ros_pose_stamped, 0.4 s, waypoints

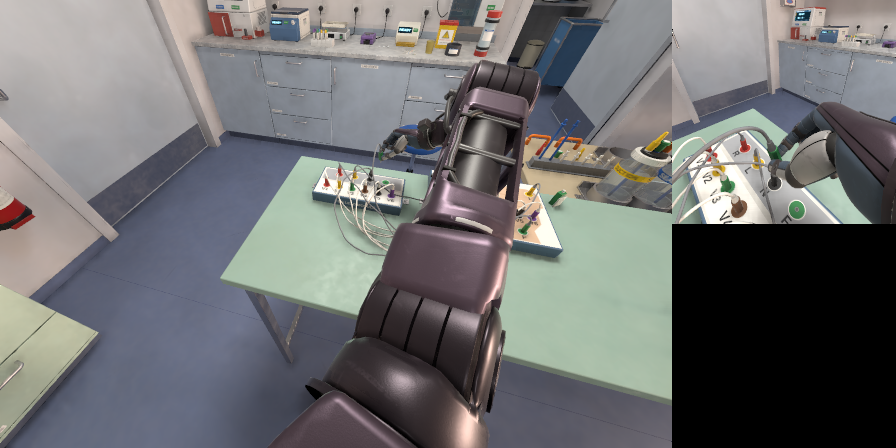R 325 -659 984, 50 46 -74, 74 -67 8, 0, tips 13 30 104, 13 48 104, 5 38 52, -9 36 47, -18 35 43. Base. Head -56 48. Camera 93 -70 1373, 37 -56 -74, -83 -55 0
pose: {position: {x: 0.3246, y: -0.6586, z: 0.9842}, orientation: {x: -0.848, y: -0.388, z: -0.344, w: 0.111}}
gripper: {position: 0.0003}
thumb: {thumb_x: 0.0129, thumb_y: 0.0300, thumb_z: 0.1036}
index: {index_x: 0.0134, index_y: 0.0482, index_z: 0.1045}
middle: {middle_x: 0.0054, middle_y: 0.0376, middle_z: 0.0525}
ring: {ring_x: -0.0085, ring_y: 0.0360, ring_z: 0.0473}
little: {little_x: -0.0185, little_y: 0.0347, little_z: 0.0431}
base: {forward: 0.0000, left: 0.0000, turn_left: 0.000}
head: {pan: -0.986, tilt: 0.830}

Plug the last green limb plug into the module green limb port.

pose: {position: {x: 0.3028, y: -0.6766, z: 0.9497}, orientation: {x: -0.867, y: -0.300, z: -0.376, w: 0.131}}
gripper: {position: 0.0000}
thumb: {thumb_x: 0.0139, thumb_y: 0.0400, thumb_z: 0.1006}
index: {index_x: 0.0144, index_y: 0.0392, index_z: 0.1015}
middle: {middle_x: 0.0054, middle_y: 0.0377, middle_z: 0.0532}
ring: {ring_x: -0.0086, ring_y: 0.0361, ring_z: 0.0470}
little: {little_x: -0.0179, little_y: 0.0347, little_z: 0.0437}
base: {forward: 0.0000, left: -0.0001, turn_left: 0.000}
